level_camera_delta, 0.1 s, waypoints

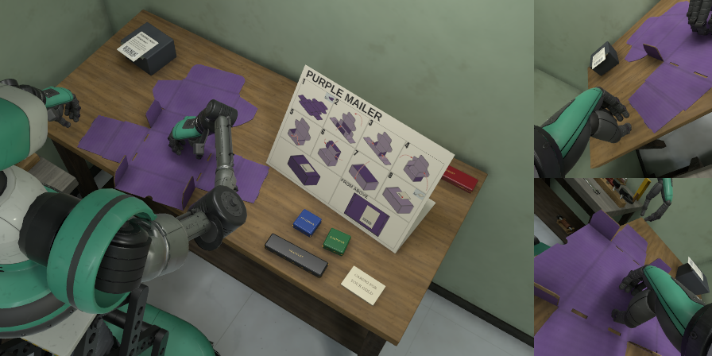R -218 1286 915, 0 100 0, -94 0 34, 42, tips 14 18 124, 21 74 125, 4 76 125, -13 76 122, -28 78 110. L -539 1234 987, 1 100 0, -54 1 -84, 10, tips 15 -34 124, 21 -59 126, 4 -60 125, -12 -60 121, -28 -62 109. Base. Camera 2103, 0 84 54, 100 0 0

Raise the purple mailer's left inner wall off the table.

R502508498499501500498t501502500i500502500m500498500r500499500l500500500 L496513501500500500499t500500500i500500500m500501500r500499500l500499500 B500501500
